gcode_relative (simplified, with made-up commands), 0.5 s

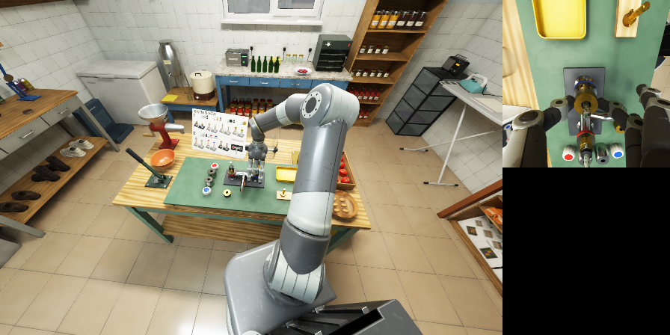R 599 -107 173, -4 2 -100, -88 48 4, 36, tips 0 -31 175, 30 96 176, 0 28 177, -30 95 176. Base. Head -19 49. Camera 14 131 896, 62 -21 -76, -33 -94 0

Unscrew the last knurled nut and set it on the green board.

G91 G1 X-0.1 Y0.0 Z4.5 A0.0 B0.0 C0.0 S21.0
